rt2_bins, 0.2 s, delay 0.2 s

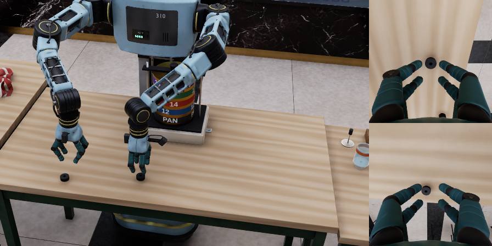R 584 -176 88, 0 -7 -100, -5 100 -7, 31, tips 18 -24 131, 19 24 130, -19 24 131, -19 -24 131. L 556 57 62, 0 1 -100, 100 1 0, 31, tips 19 24 131, 19 -23 131, -19 -23 131, -19 24 131. Base. Camera 1776 395 1145, -80 -13 -58, -17 98 3

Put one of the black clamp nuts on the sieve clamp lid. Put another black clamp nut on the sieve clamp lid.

0 135 124 124 132 129 154 183 128 128 128 128 128 128 128 128 128 128 128 128 128 128 128 128 128 128 185 128 128 128 128 128 128 128 128 128 128 128 128 128 128 128
